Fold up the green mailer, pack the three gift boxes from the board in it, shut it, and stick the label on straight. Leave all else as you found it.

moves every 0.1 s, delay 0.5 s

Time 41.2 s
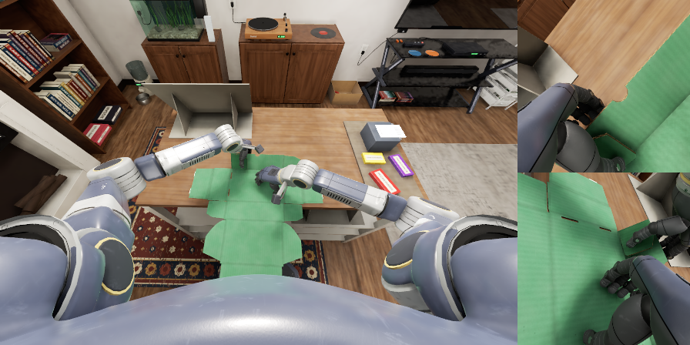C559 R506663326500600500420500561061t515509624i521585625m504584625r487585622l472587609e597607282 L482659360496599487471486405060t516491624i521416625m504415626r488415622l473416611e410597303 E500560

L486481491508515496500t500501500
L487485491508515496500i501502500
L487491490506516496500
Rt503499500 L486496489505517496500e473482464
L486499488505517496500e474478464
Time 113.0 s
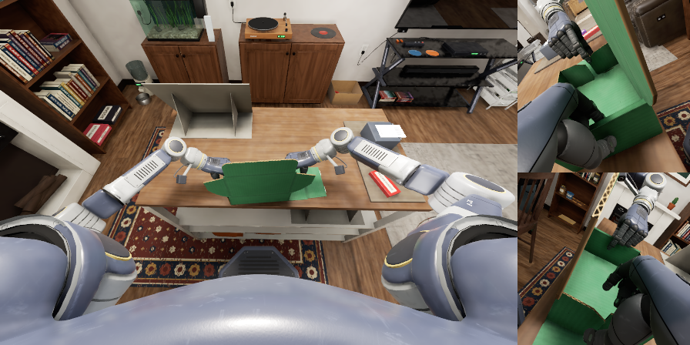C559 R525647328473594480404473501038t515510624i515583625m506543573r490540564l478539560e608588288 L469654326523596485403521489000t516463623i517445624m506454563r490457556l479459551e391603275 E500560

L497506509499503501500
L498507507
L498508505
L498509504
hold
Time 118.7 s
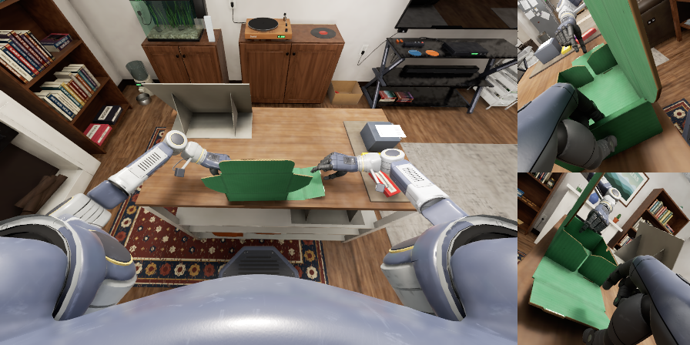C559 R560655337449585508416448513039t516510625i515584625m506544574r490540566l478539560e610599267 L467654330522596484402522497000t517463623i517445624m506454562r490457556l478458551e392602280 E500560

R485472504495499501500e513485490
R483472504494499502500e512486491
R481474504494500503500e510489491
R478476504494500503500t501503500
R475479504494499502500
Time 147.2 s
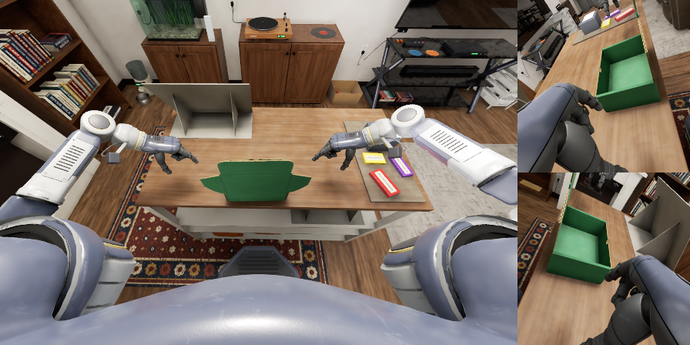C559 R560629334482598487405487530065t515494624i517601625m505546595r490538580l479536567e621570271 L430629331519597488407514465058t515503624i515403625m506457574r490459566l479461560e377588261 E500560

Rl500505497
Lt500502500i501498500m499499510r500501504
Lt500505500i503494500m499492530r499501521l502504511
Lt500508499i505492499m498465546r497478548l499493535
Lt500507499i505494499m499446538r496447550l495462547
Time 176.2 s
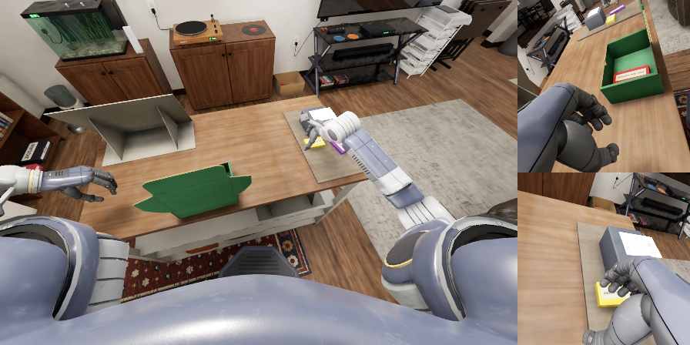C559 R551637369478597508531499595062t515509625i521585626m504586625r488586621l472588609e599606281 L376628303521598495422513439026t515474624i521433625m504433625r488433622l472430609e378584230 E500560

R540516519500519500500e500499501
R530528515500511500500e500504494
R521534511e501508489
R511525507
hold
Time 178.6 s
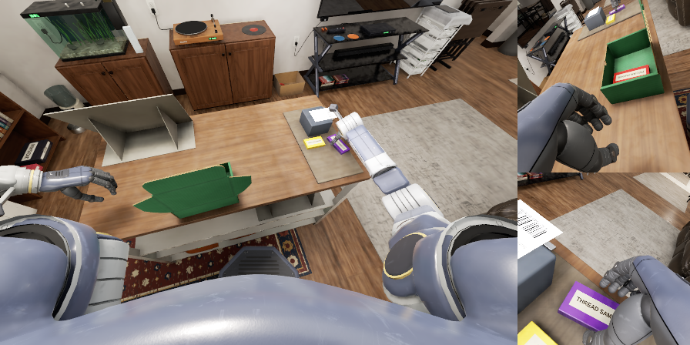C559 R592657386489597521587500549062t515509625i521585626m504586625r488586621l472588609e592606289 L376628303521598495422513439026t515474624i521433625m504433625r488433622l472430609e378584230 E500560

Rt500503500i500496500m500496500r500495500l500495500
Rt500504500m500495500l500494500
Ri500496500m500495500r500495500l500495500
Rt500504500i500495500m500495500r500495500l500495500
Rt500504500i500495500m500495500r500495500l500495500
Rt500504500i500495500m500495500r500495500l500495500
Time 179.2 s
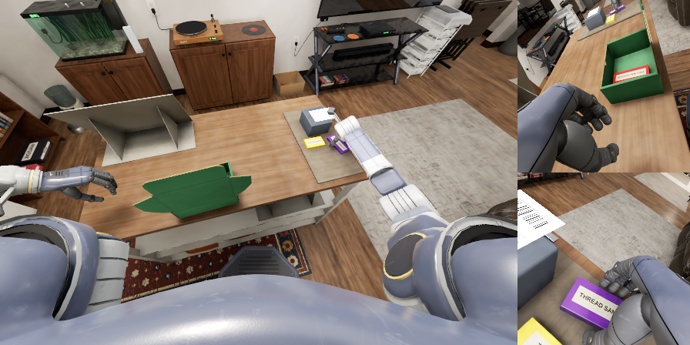C559 R592660386489597521587500549061t515509625i521585626m504585625r488586621l472587609e591607289 L376628303521598495422513439026t515474624i521433625m504433625r488433622l472430609e378584230 E500560

Rt500504500i500494500m500495500r500495500l500495500
Rt500502500i500499500m500499500r500495500
Rt500507499i500498499
Rt500512498i500496499m500499499r500499500
Rt500513498i500495499
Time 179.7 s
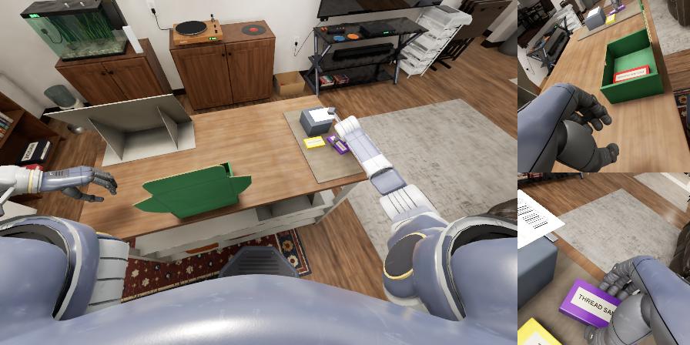C559 R592660386489597521587500549048t515514625i521578626m504577625r488577621l472578609e591607289 L376628303521598495422513439026t515474624i521433625m504433625r488433622l472430609e378584230 E500560

Rt500513498i500493499m500496499l500499500
Rl500498500
hold
Rl500499500
hold
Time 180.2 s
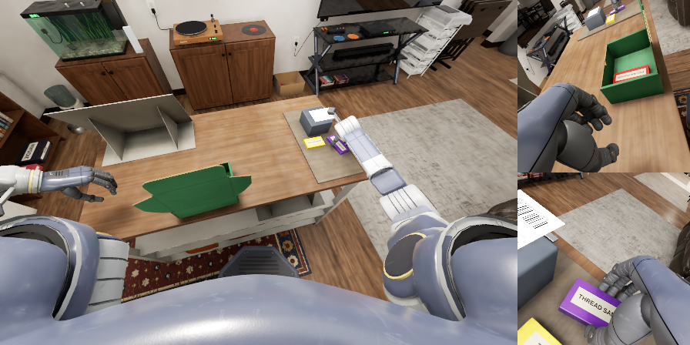C559 R592660386489597521587500549046t516515624i521576625m504576625r487574622l472574609e591607289 L376628303521598495422513439026t515474624i521433625m504433625r488433622l472430609e378584230 E500560

hold
R501491502
R501477502e514497489
R499466502e516493491
R495462500499499500500t498512498l501499500
R487466496499494500500
R477475493500487500500
R466487488500479500500e513507475
R458497485499472500500e512509472
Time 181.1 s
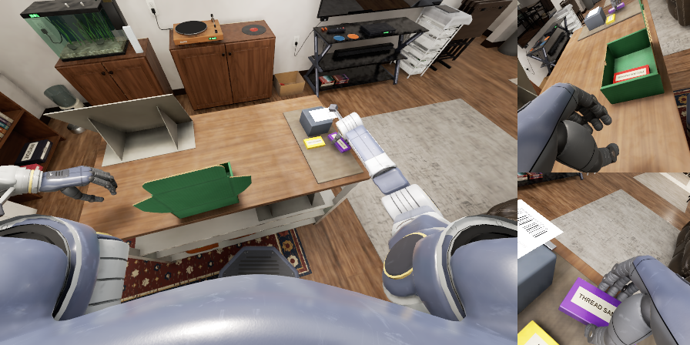C559 R592654386489597521587500549045t516516624i521576625m504576625r487575622l472573609e593606289 L376628303521598495422513439026t515474624i521433625m504433625r488433622l472430609e378584230 E500560

R455502484499469500500e510510472
R455502484500469501500e509508474
R455502483500469501500t500512499l499500500e509505477
R455502483500468500500e508502482
R454502484499468500500e507500487
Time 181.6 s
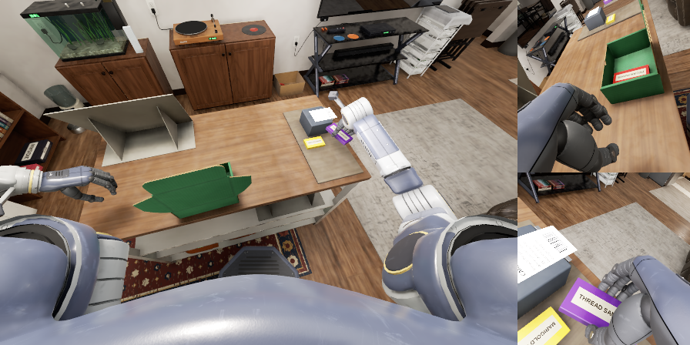C559 R581638381486597518576499564045t515515624i521576625m504576625r487575622l473573609e597604286 L376628303521598495422513439026t515474624i521433625m504433625r488433622l472430609e378584230 E500560

R454502484499469501500e507498492
R454501484500469501500e506496496
R455502484500469500500
R455502484499469500500
R454501483499469500500
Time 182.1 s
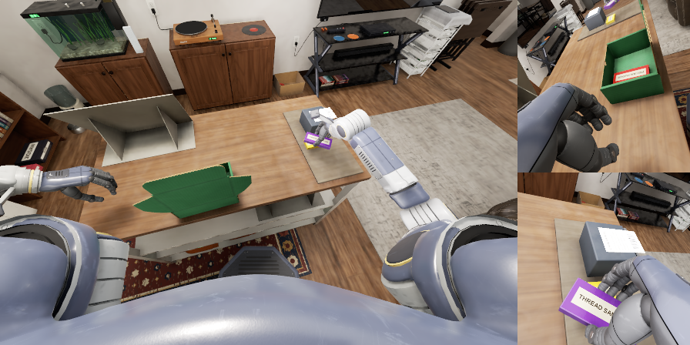C559 R556638370479597507527499596045t515515624i521576625m504575625r487575622l472573609e600606279 L376628303521598495422513439026t515474624i521433625m504433625r488433622l472430609e378584230 E500560

R454501483500469500500
R454502484500468501500e494492517
R454501484500468501500e490491520
R454501483500469500500e485493522
R454501483500469500500e479493524
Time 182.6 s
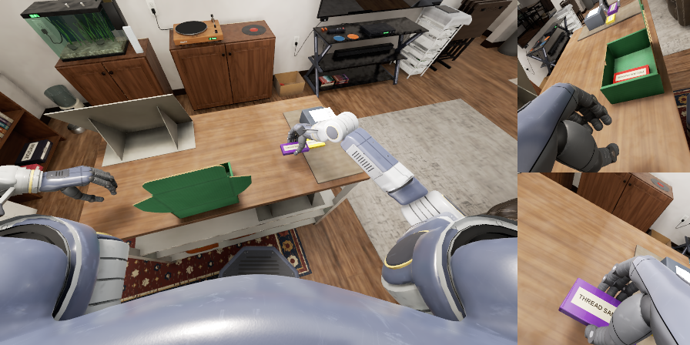C559 R530637359479597493468500595045t515515625i521576625m504575625r487575622l472573609e600603284 L376628303521598495422513439026t515474624i521433625m504433625r488433622l472430609e378584230 E500560

R454502483500469500500e474493524
R454501484500469500500e469492524
R454501484500469500500e464492524
R454501483500469500500e459491523
R453502483500469500500e454489520
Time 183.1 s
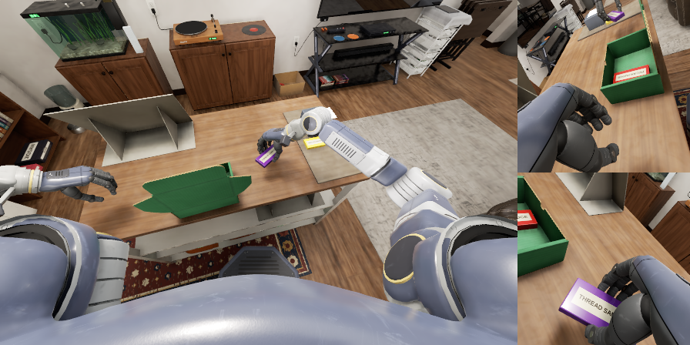C559 R504637348486597482420500560045t515515625i521576625m504575625r487575622l472573609e592598298 L376628303521598495422513439026t515474624i521433625m504433625r488433622l472430609e378584230 E500560

R454502483500471501500e451488516
R457504483500474501500
R464509484500485500500
R473514485
R486511492
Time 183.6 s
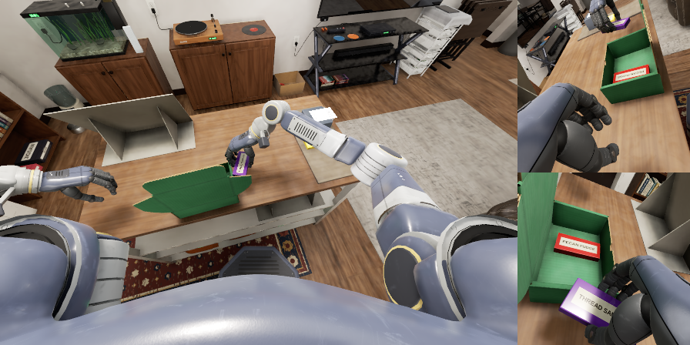C559 R478637337499597477400500504045t515515625i521576625m504575625r487575622l472573609e569593313 L376628303521598495422513439026t515474624i521433625m504433625r488433622l472430609e378584230 E500560

R496505500500500501500
R500502503
hold
R500503503
R500513503
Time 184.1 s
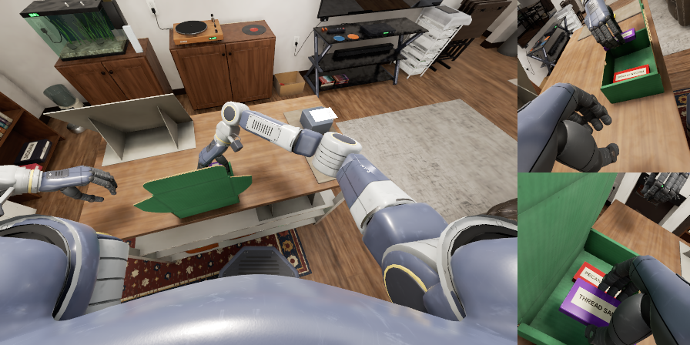C559 R458640326508597478405500468045t515515625i521576625m504575625r487575622l472573609e546590317 L376628303521598495422513439026t515474624i521433625m504433625r488433622l472430609e378584230 E500560

R500525503
R500531503e502509495
R499531504e501508496
R499530503
R499527503m500497500r501497499l501499500
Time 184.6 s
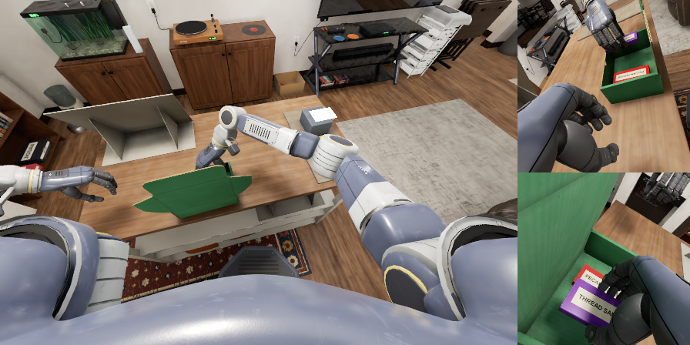C559 R456641326507597478405499468045t515515625i521576625m504575625r487575622l472573609e545591317 L376628303521598495422513439026t515474624i521433625m504433625r488433622l472430609e378584230 E500560

R500522504
R500516504
R500509503
R499504503
hold
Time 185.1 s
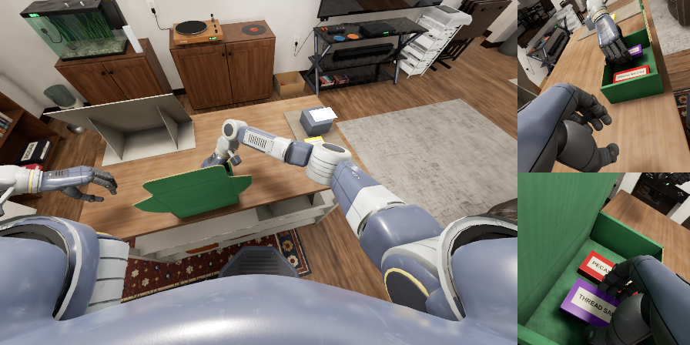C559 R456655326507597478405499468045t515515625i521576625m504575625r487575622l472573609e542596314 L376628303521598495422513439026t515474624i521433625m504433625r488433622l472430609e378584230 E500560

hold
hold
hold
Rt500506500i500497500m500499500r500499500
Rt501500500i500499500m500499500r500499500
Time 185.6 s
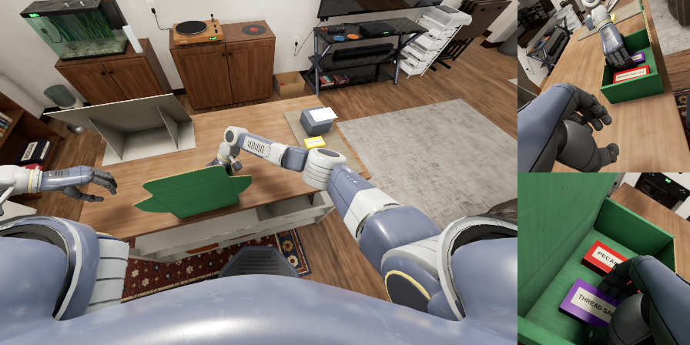C559 R456661326507597478405499468045t515515625i521576625m504575625r488574621l473573609e540598312 L376628303521598495422513439026t515474624i521433625m504433625r488433622l472430609e378584230 E500560

Rt500499500i500502500m500502500r500502500l500502500
Rt500498500i500503500m500503500r500503500l500503500
Rt499497500i500504500m500505500r500505500l500505500
Rt499495500i500506500m500508500r500507500l500509500
Rt499497500i500504500m500508500r500506500
Rm500506500l500505500
Rt500501500m500504500l499504500
hold
Ri500501500
hold
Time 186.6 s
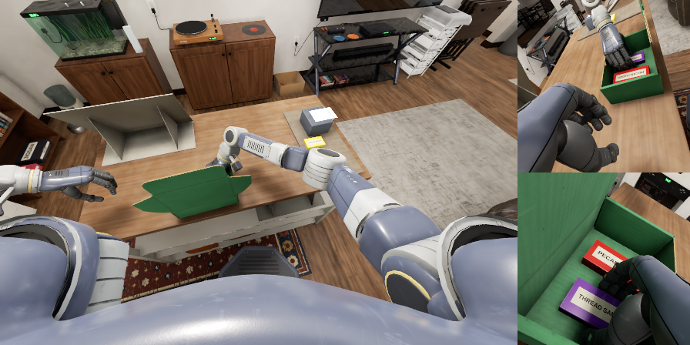C559 R456661326507597478405499468057t515510625i521582625m504581625r488581621l473581609e540598312 L376628303521598495422513439026t515474624i521433625m504433625r488433622l472430609e378584230 E500560

Rm500501500
Rm501500500
Rm500499500
hold
Rm500498500
Rm500498500
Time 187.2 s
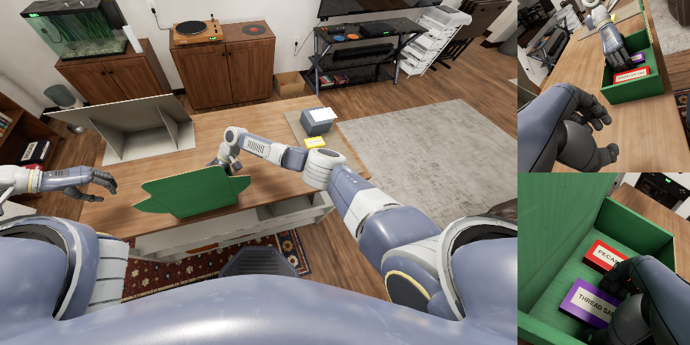C559 R456661326507597478405499468059t515510625i521583625m504586625r488583621l472586609e540598312 L376628303521598495422513439026t515474624i521433625m504433625r488433622l472430609e378584230 E500560

hold
hold
R499502503
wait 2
R500502504
R500500504
R500491503
R500479503
R500468503e516487509
R501461503e517483511
R509462507
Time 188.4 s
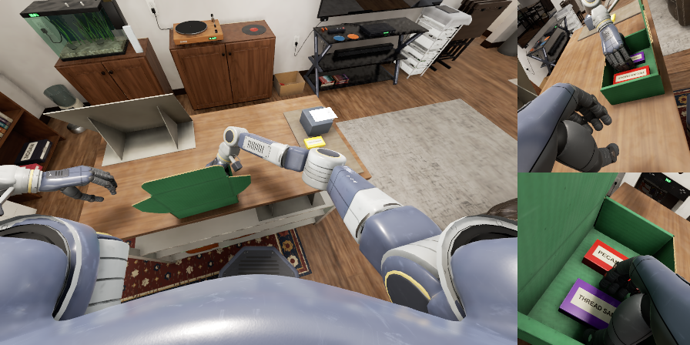C559 R456661326507597478405499468058t515510625i521583625m504583625r488583621l472586609e540598312 L376628303521598495422513439026t515474624i521433625m504433625r488433622l472430609e378584230 E500560

R519467511500502500500
R527478517500510500500
R533491520499519500500
R535499521499526500500e553506490
R534501521500530500500
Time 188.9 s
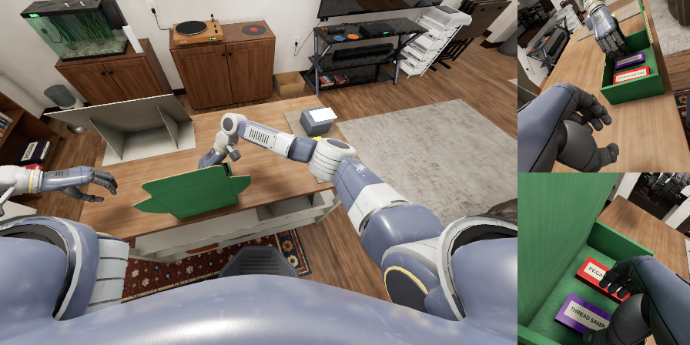C559 R457645326507597479405499468058t515510625i521583625m504583625r488583621l472586609e544593316 L376628303521598495422513439026t515474624i521433625m504433625r488433622l472430609e378584230 E500560

R533502521500531500500
R532502520499531500500
R532502520499531500500e540504479
R533502521500531500500e537502478
R534502521500531500500
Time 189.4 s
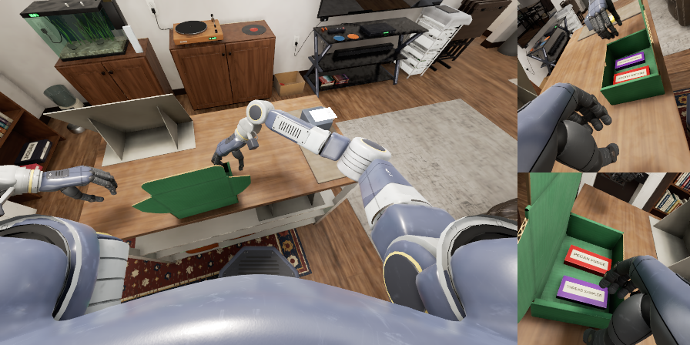C559 R473636334500597478400500500058t515510625i521583625m504583625r488583621l472586609e563592315 L376628303521598495422513439026t515474624i521433625m504433625r488433622l472430609e378584230 E500560

R534502520499531500500
R533503520499531500500
R533503520500531499500
R533502520500531499500e514509480
R533502520500531500500e511509481
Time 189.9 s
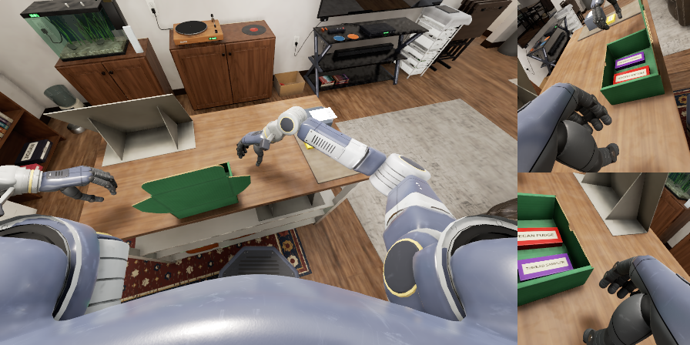C559 R491637345487597482418499557058t515510625i521583625m504583625r488583621l472586609e584596305 L376628303521598495422513439026t515474624i521433625m504433625r488433622l472430609e378584230 E500560

R533503520499531500500
R533502520499531500500
R533502519500531500500
R533503519500531500500e499508492
R532503520499531499500
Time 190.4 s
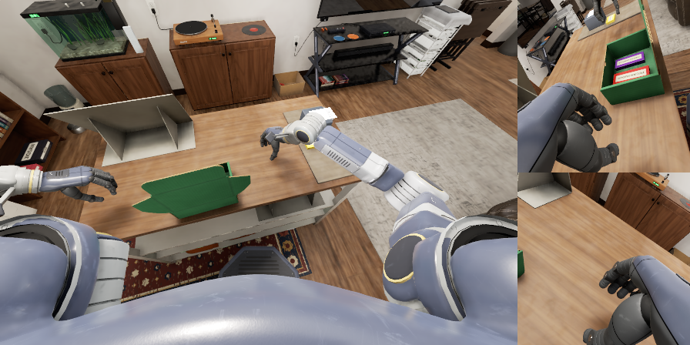C559 R508637355479597493464499593058t515510625i521583625m504583625r488583621l472586609e593601295 L376628303521598495422513439026t515474624i521433625m504433625r488433622l472430609e378584230 E500560

R532502520500531499500
R532503520500531500500
R532503520500531500500e494501504
R532503520499531500500e494497508
R532503520500531500500e493497509
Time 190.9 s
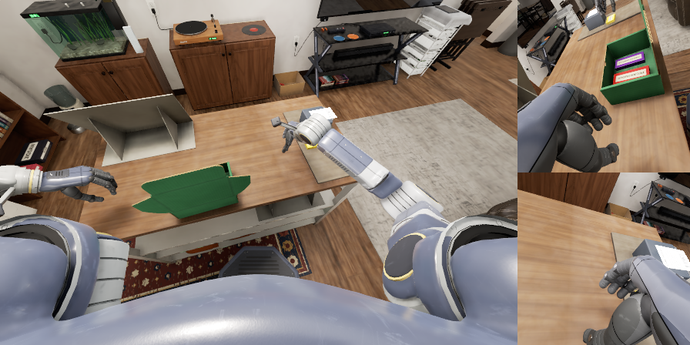C559 R526637366477597505522500598058t515510625i521583625m504583625r488583621l472586609e592605291 L376628303521598495422513439026t515474624i521433625m504433625r488433622l472430609e378584230 E500560

R531503520500531499500e491496510
R531504520500530499500e491495511
R529509519500526500500e493496508
R526517518500520500500
R523527516500511500500
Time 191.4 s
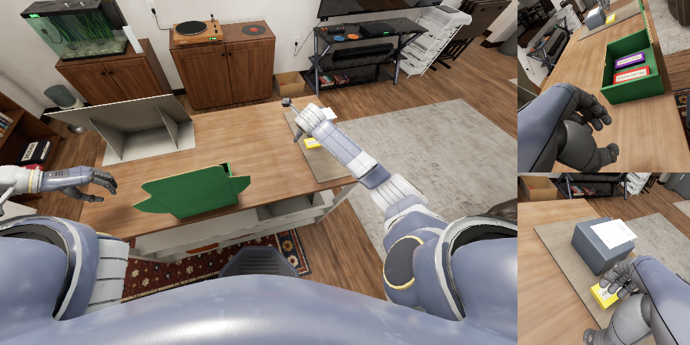C559 R544637376484597517573500568058t515510625i521583625m504583625r488583621l472586609e586605296 L376628303521598495422513439026t515474624i521433625m504433625r488433622l472430609e378584230 E500560

R519534513
R511525508
hold
R500503503
hold
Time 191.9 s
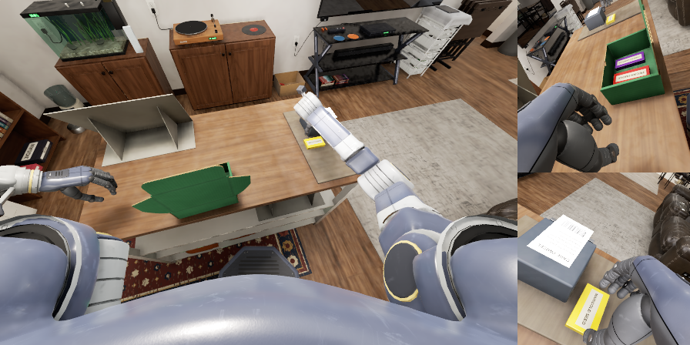C559 R560642385494597522596500527058t515510625i521583625m504583625r488583621l472586609e578602304 L376628303521598495422513439026t515474624i521433625m504433625r488433622l472430609e378584230 E500560

hold
hold
hold
R501504504
hold
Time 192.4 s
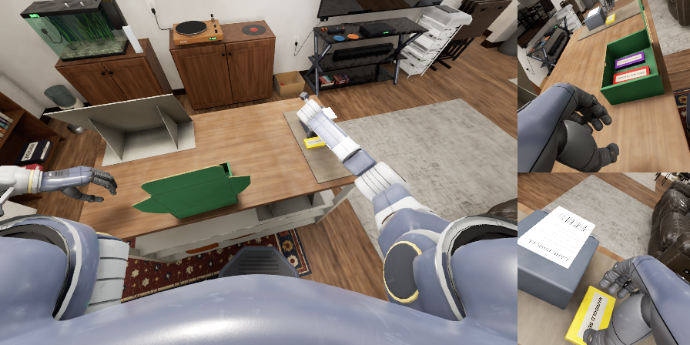C559 R564649387494597523597500526058t515510625i521583625m504583625r488583621l472586609e577603303 L376628303521598495422513439026t515474624i521433625m504433625r488433622l472430609e378584230 E500560

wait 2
R501504503t500491500i500509500m500509500r500510500l501506499
R501505503t500482499i500517500m500518500r500517500l500512496
R501506503t500481499i500517500m500520500r500519500l500513495
R501506503t500487499l500508496
R501507503t500494499i500505499r500506500l500507497
R500507503r500503500l499506497
